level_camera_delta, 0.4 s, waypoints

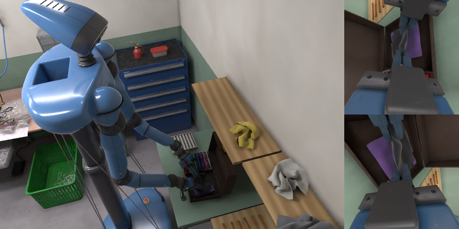R 33 1416 911, 69 69 21, 72 -69 -7, 10. L 21 1393 998, 53 60 -60, -71 70 7, 8. Base. Camera 1463, -6 66 75, 100 9 0

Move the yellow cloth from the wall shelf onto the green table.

R500500500500500500510 L499500500500500500508 B500500500
